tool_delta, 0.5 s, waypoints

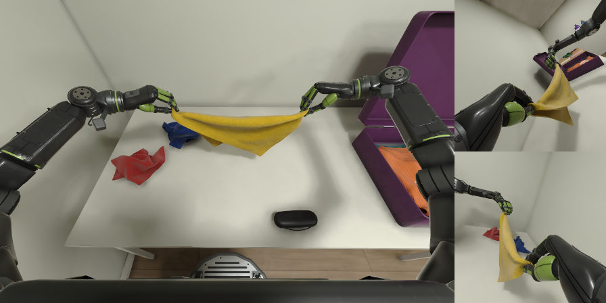R 262 371 461, -53 85 -10, -75 -40 53, 0, tips 17 41 125, 22 52 126, 8 49 125, -12 47 122, -28 49 110. L -191 374 457, 58 78 23, -72 62 -31, 0, tips 17 -57 121, 21 -70 127, 4 -62 123, -13 -60 122, -27 -62 109. Base. Head 0 52. Camera 676, 0 79 61, 100 0 0

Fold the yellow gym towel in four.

R555438516503489511500t504541476i496475488m497490493l500501500 L583526505493493491500t503472482i500527491m500503499r500500500l500500500 B500500500 E499500
